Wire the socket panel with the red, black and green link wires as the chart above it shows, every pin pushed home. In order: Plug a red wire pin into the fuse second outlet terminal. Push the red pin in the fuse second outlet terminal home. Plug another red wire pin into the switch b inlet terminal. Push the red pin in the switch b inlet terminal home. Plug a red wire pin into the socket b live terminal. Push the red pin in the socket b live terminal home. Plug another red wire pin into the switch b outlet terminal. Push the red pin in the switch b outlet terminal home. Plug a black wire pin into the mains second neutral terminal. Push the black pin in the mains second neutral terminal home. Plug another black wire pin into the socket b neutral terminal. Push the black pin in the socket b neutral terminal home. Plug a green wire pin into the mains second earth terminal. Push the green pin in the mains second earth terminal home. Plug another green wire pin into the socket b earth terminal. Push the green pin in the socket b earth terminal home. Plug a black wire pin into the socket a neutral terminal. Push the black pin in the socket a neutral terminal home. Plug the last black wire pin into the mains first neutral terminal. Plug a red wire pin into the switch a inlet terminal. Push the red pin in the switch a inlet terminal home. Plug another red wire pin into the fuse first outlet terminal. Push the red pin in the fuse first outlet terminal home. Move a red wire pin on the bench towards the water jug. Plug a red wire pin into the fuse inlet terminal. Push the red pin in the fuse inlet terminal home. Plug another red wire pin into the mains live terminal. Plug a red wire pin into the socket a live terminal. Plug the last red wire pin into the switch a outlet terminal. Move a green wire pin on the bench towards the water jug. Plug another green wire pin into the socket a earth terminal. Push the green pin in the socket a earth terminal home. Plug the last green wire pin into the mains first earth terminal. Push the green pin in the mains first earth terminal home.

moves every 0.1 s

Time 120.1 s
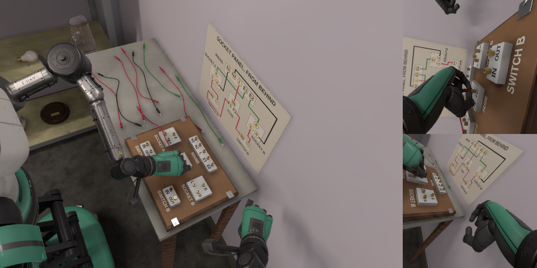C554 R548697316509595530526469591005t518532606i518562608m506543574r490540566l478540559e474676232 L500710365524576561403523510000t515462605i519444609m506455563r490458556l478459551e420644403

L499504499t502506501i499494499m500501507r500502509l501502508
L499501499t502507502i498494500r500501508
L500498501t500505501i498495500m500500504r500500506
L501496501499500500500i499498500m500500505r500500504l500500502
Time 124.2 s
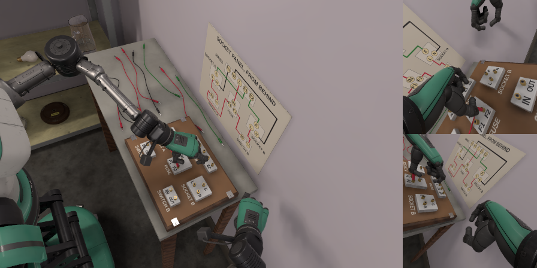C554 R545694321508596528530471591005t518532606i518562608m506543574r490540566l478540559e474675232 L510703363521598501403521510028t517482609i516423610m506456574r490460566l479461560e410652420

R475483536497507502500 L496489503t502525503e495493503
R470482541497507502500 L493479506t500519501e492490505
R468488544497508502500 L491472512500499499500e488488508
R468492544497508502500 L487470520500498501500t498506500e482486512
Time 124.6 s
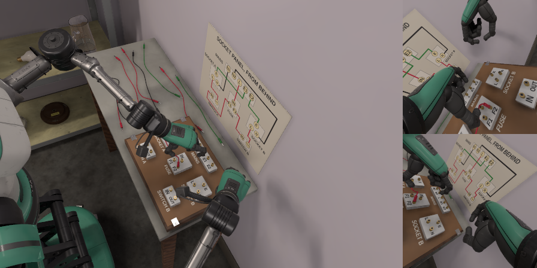C554 R532689338509597522541476588005t518532606i518562608m506543574r490540566l478540559e477673236 L507694367522598502403522508051t516503611i515418613m506456574r490460566l479461560e407648422

R468497545496508503500 L483477530499498502500t499492501e476492518
R468499545496509503500 L480483538499498503500t499488501e470495522
R468500546497509503500 L476492544500498503500e466501524
R468501546497508503500 L473498547500498503500t499493500e463504524
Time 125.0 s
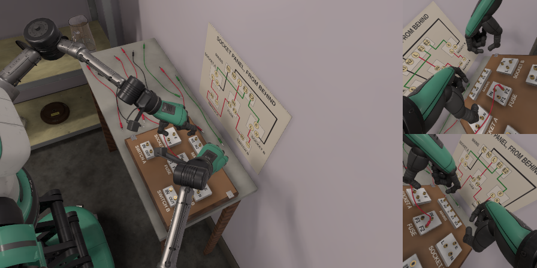C554 R520689354507598516551482584005t518532606i518562608m506543574r490540566l478540559e482671248 L499688381519598502402519506041t515493612i515418613m506456574r490460566l479461560e395646430

R468499546497508502500 L473499548499498503500e461504522
R467502545496508503500 L472501548499498504500
R468500545496509503500 L473500548500498504500t500499500
R469499545497509503500 L473500548500498504500
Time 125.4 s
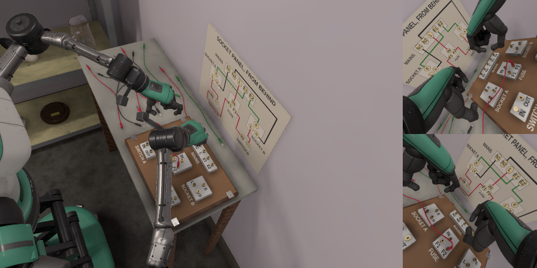C554 R504688374505599509562490577005t518532606i518562608m506543574r490540566l478540559e486670267 L485688403514599501401514502037t515489612i515418613m506456574r490460566l479461560e378649438

R468500545497508502500e501489551 L473501548500498503500
R468500545497508502500e497487553 L473500548500498503500
R468500545496508502500 L473500548500498503500
R469501543496508503500 L473501549499498504500
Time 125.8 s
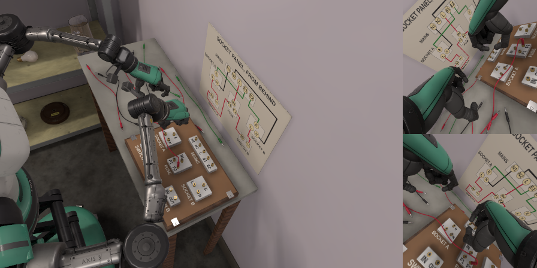C554 R491688393502600504571496570005t518532606i518562608m506543574r490540566l478540559e485665289 L472689423510599501401510499037t515489612i515418613m506456574r490460566l479461560e363653441

R472501539497507502500 L474501549499498503500
R476503533498506502500 L474501548500498503500e474505502
R482503524499505501500 L473501548500498503500e476505499
R489503515499503501500 L473500548500498503500e479504500
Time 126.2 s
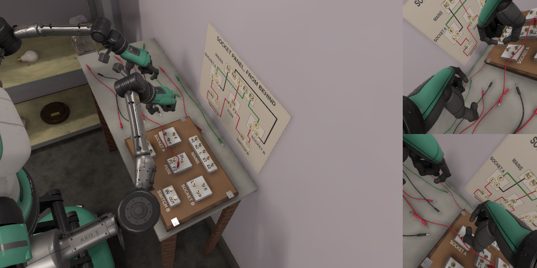C554 R481689405500600500577500564005t518532606i518562608m506543574r490540566l478540559e478663306 L461689443506600500400506497037t515489612i515418613m506456574r490460566l479461560e352656441

R495501507 L473501548500498504500
L474501547500498504500
L476501543500498503500
L479501538500498502500
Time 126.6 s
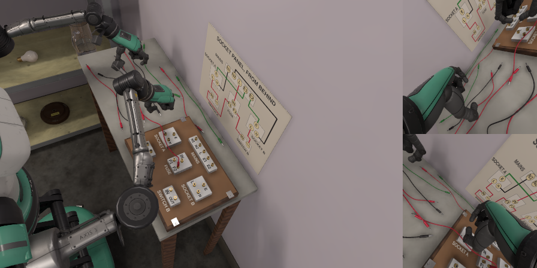C554 R480690406500600500577500563005t518532606i518562608m506543574r490540566l478540559e477662308 L449690462502600500400502494037t515489612i515418613m506456574r490460566l479461560e346658441

L484500528500498502500
L489500518
L495500508
hold
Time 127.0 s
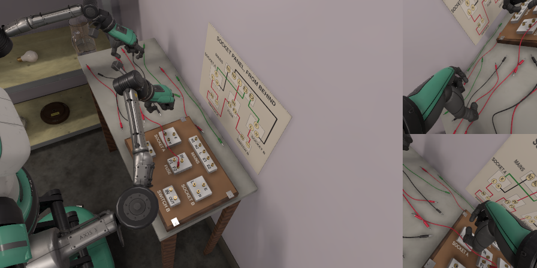C554 R480690406500600500577500564005t518532606i518562608m506543574r490540566l478540559e477663308 L445690468500600500400500492037t515489612i515418613m506456574r490460566l479461560e344659440

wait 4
L501499499
hold
hold
hold
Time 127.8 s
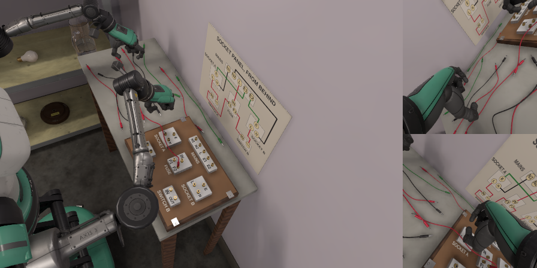C554 R480690406500600500577500564005t518532606i518562608m506543574r490540566l478540559e477663308 L445690468500600500400500492037t515489612i515418613m506456574r490460566l479461560e344659440

R497503503 L489499506
R493508506500501500500 L478499512
R488516512501501500500 L472500515
R483523517501501501500 L475500513
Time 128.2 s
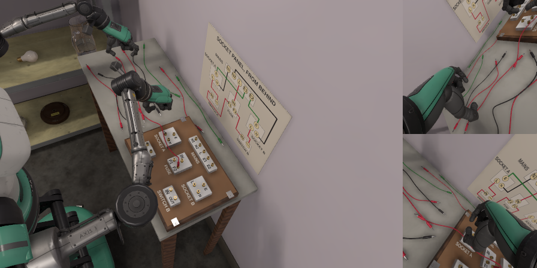C554 R479692407500600500578500563005t518532606i518562608m506543574r490540566l478540559e476664310 L440689471500600500400500492037t515489612i515418613m506456574r490460566l479461560e339661439

R479530522e489510517 L484500508
R476534525502501501500e487505519
R474535526503501501500e486499519
R475534525502501502500e484502521
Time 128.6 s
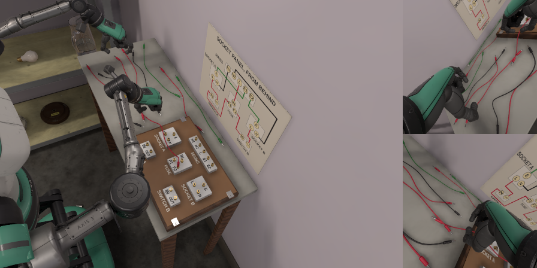C554 R468707418498600503579500562005t518532606i518562608m506543574r490540566l478540559e470666318 L434690474500600500400500492037t515489612i515418613m506456574r490460566l479461560e337661439

R478532522502500501500e485509518
R482529518502500501500e486513516
R488522513
R492516508
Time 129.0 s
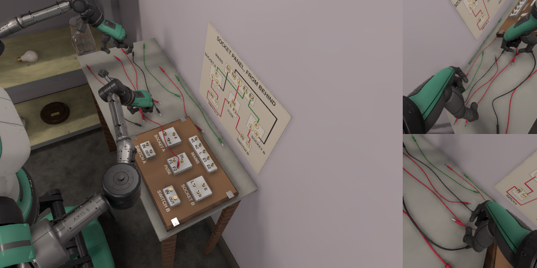C554 R460719426496600504579500562005t518532606i518562608m506543574r490540566l478540559e464670325 L434690474500600500400500492037t515489612i515418613m506456574r490460566l479461560e337661439

R496510503
R499505500
hold
hold
